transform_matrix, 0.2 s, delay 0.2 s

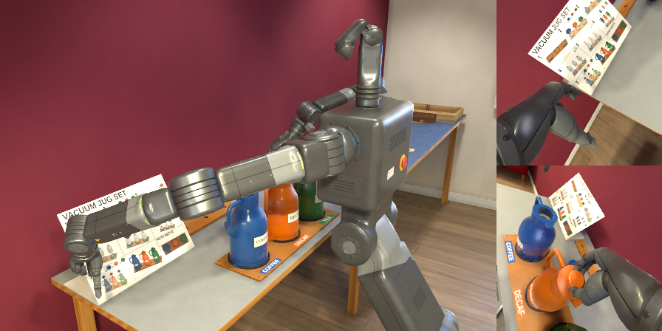R 363 -166 287, 0 -1 -100, 76 65 -1, 28, tips 13 25 124, 25 68 125, 7 69 125, -10 42 56, -22 42 51. L 485 571 164, 0 0 -100, -86 51 0, 92, tips 15 6 125, 23 -101 125, 6 -100 125, -10 -41 66, -21 -39 59. Base. Camera -410 1107 811, 56 -76 -33, -81 -58 -2
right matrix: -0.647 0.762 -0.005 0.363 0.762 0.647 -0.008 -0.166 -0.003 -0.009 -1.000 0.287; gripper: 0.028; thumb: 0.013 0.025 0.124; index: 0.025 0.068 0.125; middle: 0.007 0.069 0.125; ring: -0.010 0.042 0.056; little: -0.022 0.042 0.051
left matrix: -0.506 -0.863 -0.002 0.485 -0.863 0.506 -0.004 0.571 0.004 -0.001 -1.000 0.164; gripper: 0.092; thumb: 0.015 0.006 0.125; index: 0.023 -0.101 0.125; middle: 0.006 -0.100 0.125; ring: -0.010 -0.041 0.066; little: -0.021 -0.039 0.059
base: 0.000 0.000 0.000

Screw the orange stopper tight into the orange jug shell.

right matrix: 0.020 1.000 -0.005 0.364 1.000 -0.021 -0.007 -0.166 -0.007 -0.005 -1.000 0.285; gripper: 0.013; thumb: 0.021 0.065 0.106; index: 0.021 0.046 0.117; middle: 0.006 0.048 0.116; ring: -0.010 0.043 0.056
left matrix: -0.505 -0.863 -0.002 0.485 -0.863 0.505 -0.003 0.571 0.004 0.000 -1.000 0.164; thumb: 0.015 0.007 0.124; index: 0.023 -0.100 0.126; middle: 0.006 -0.101 0.125; ring: -0.010 -0.041 0.065; little: -0.021 -0.040 0.059
